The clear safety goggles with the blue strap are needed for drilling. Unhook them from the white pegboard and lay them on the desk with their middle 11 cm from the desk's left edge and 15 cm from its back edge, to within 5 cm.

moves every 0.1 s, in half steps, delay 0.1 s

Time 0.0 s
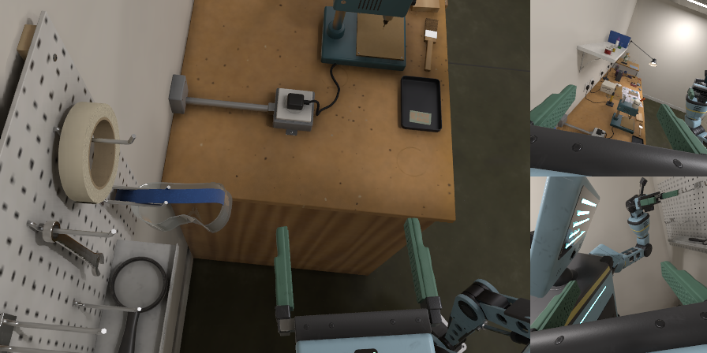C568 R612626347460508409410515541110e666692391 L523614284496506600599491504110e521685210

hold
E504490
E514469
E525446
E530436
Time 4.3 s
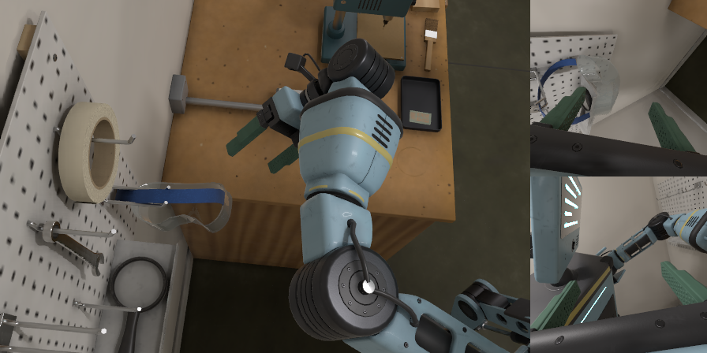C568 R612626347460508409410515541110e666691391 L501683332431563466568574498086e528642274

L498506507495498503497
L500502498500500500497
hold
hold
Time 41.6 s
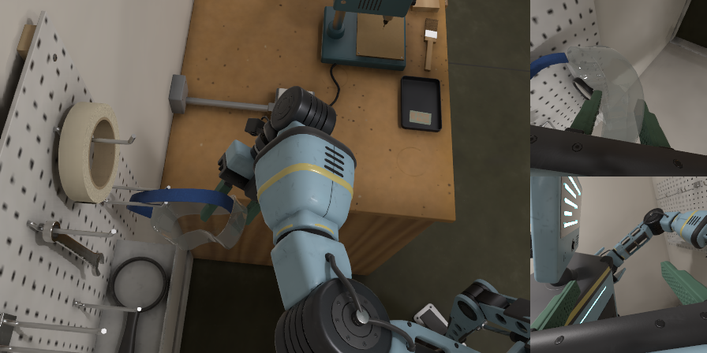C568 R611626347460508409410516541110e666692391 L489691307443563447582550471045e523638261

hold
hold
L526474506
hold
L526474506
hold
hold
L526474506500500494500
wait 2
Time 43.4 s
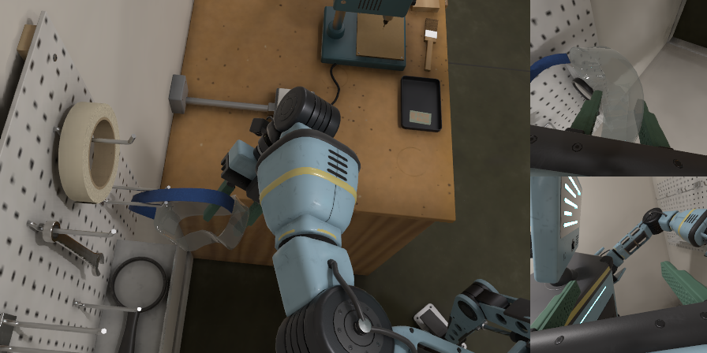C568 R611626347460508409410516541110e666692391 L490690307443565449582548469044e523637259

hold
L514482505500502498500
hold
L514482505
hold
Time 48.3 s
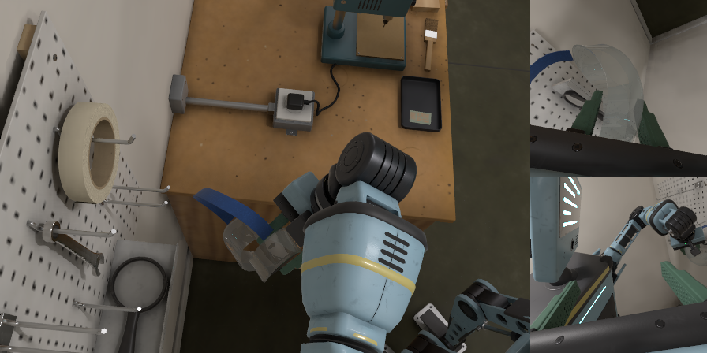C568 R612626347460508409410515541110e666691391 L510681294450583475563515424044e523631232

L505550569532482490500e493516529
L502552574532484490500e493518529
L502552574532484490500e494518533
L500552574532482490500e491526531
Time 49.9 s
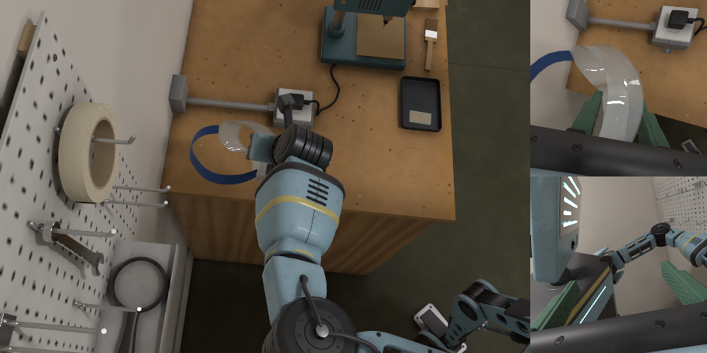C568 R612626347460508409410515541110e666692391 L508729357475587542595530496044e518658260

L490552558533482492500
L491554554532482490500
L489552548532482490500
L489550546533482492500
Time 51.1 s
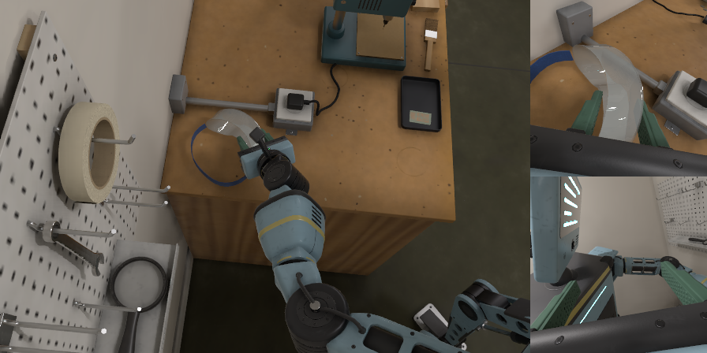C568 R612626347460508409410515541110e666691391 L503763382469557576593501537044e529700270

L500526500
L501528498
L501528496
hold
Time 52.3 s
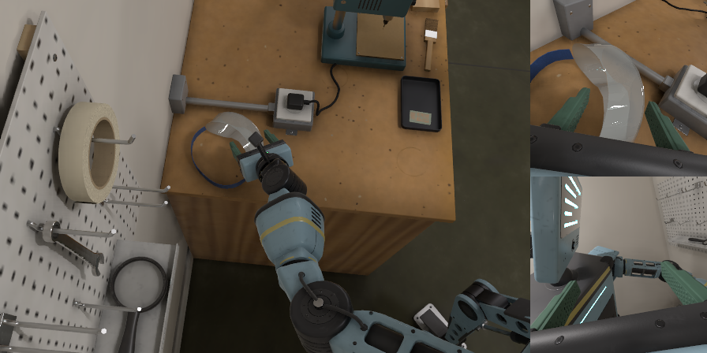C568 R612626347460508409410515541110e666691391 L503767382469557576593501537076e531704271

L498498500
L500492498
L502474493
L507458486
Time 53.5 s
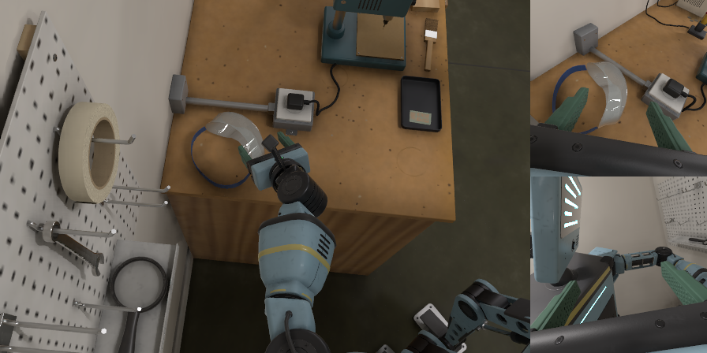C568 R612626347460508409410515541110e666692391 L508743369468556576593502537080e519691251

L513474470
L503494489
hold
hold
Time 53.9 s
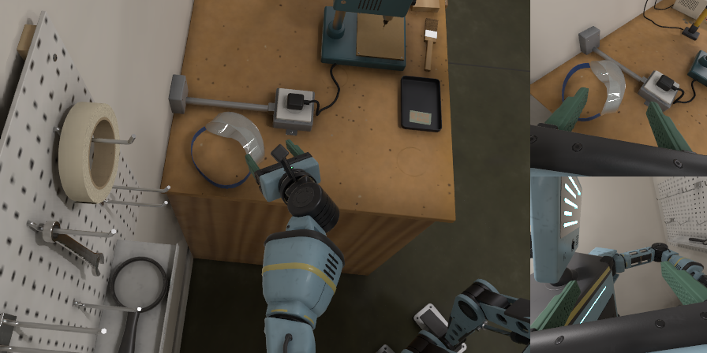C568 R612626347460508409410515541110e666692391 L512736360468556576593502537080e517687244

hold
hold
hold
hold
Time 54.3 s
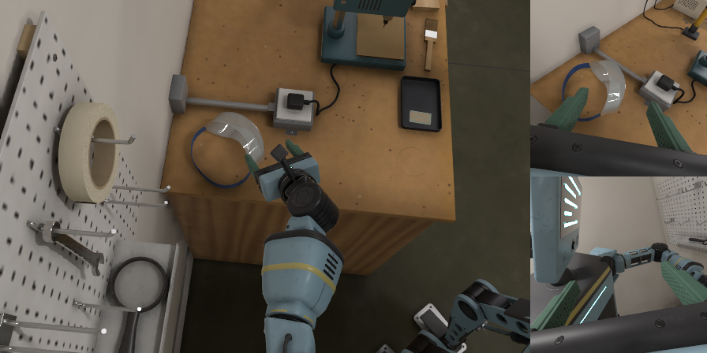C568 R612626347460508409410515541110e666692391 L512736360468556576593502537080e517687244

hold
hold
hold
hold
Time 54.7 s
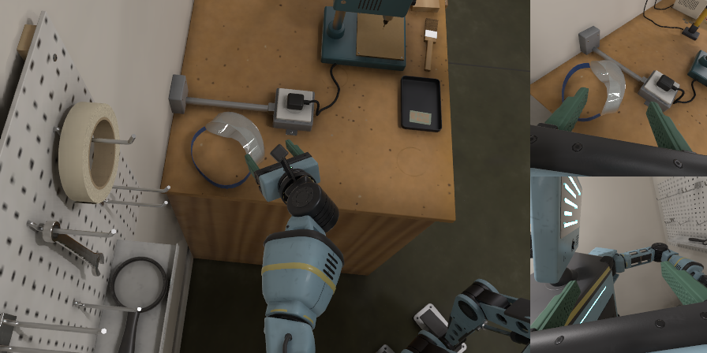C568 R612626347460508409410515541110e666692391 L512736360469556576593502537080e517687244

done
